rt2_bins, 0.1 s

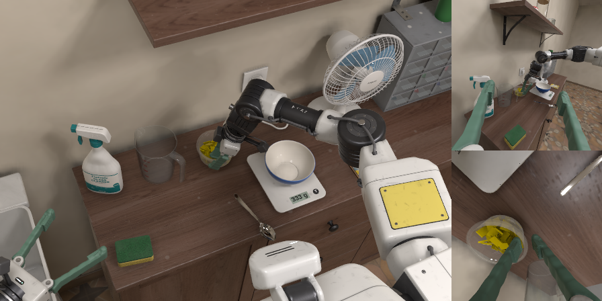R 766 -192 58, 21 20 -96, -86 51 -8, 21. L 505 251 369, 52 -85 -7, -85 -52 -3, 124. Camera -59 254 1349, 52 -30 -80, -42 -91 7

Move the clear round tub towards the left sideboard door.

0 128 128 127 128 128 128 213 128 128 128 128 128 128 0
